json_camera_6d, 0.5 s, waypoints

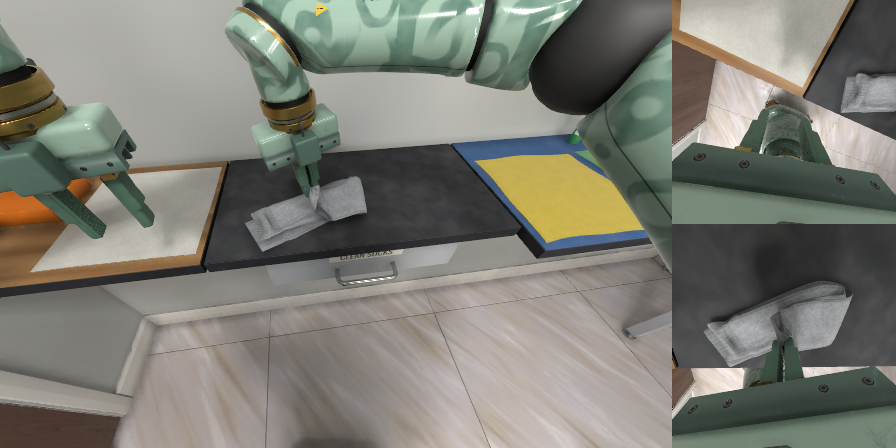R -44 -63 415, 11 63 77, 89 -40 20, 5. L -258 -4 287, 0 67 74, 94 -25 22, 42. Base. Head -8 48. Camera 1185, 0 -67 -74
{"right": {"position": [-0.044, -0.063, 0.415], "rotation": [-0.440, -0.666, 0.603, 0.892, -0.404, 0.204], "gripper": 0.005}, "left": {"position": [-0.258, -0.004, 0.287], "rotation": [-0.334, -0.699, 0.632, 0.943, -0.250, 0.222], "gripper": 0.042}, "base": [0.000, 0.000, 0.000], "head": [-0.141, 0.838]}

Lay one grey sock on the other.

{"right": {"position": [-0.062, -0.042, 0.439], "rotation": [-0.517, -0.633, 0.577, 0.847, -0.476, 0.237], "gripper": 0.020}, "left": {"position": [-0.257, -0.004, 0.287], "rotation": [-0.335, -0.699, 0.632, 0.942, -0.250, 0.222], "gripper": 0.042}, "base": [0.000, 0.000, 0.000], "head": [-0.140, 0.838]}
